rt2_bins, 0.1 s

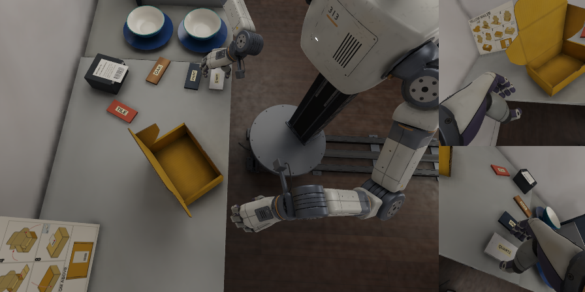R 325 -278 827, -4 -6 -100, 77 -63 1, 69, tips 15 5 124, 21 89 125, 4 89 125, -13 89 121, -27 91 109. L 538 203 941, -4 -26 -97, -99 14 0, 40, tips 15 -20 125, 21 -74 125, 4 -74 126, -12 -75 122, -27 -77 109. Base. Camera 662 229 1728, -19 -26 -95, -83 55 1

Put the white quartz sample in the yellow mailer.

0 128 128 123 128 128 128 78 128 130 128 128 126 128 128 126 128 128 126 128 128 126 128 128 128 128 128 128 128 151 128 128 128 128 128 128 128 128 128 128 128 128 128 128 128 128 128 128
